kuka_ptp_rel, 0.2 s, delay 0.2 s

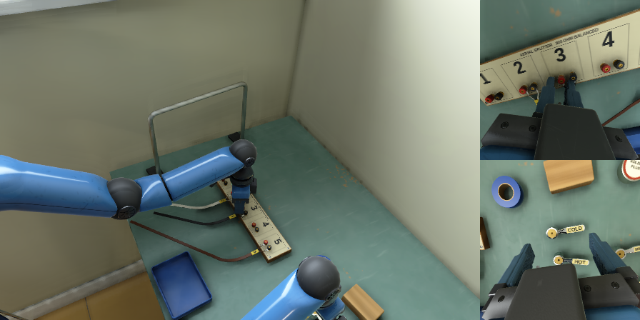R joints 8 23 102 0 -108 -2, 597 -288 93, 29 -4 -96, -10 -100 1, 94. L joints -12 45 55 0 -100 -27, 669 86 36, 0 0 -100, -64 -77 0, 20. Torso joints 609. Camera 210 -399 888, 49 52 -70, 76 -64 5

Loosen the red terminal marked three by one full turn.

L: PTP_REL {A1 0.34, A2 1.00, A3 -1.79, A4 0.08, A5 0.77, A6 -25.71}
